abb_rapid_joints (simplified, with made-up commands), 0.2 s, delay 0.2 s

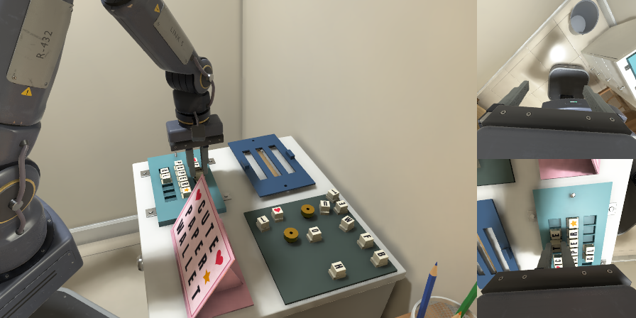R joints -1 27 -18 112 -19 38 -45, 408 -306 765, 0 0 -100, -71 71 0, 17. L joints -28 7 -9 107 -19 73 26, 368 168 958, 0 0 -100, 0 -100 0, 110. Torso joints 399. Base. Camera -94 -667 1226, 72 37 -58, 46 -89 -1
T_ROB_R: MoveAbsJ [-0.6,27.0,-17.5,112.0,-19.2,38.4,-45.0], v10, fine, tool0;
T_ROB_R: g_MoveTo 16.9;
T_ROB_L: MoveAbsJ [-28.5,7.3,-9.4,107.2,-18.6,73.3,25.7], v10, fine, tool0;
T_ROB_L: g_MoveTo 110.0;
Set_torso [398.8];
Set_base [0.0,0.0,0.0];

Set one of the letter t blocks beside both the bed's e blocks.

T_ROB_R: MoveAbsJ [0.2,28.9,-17.5,112.2,-19.2,36.1,-45.0], v40, fine, tool0;
T_ROB_R: g_MoveTo 12.9;
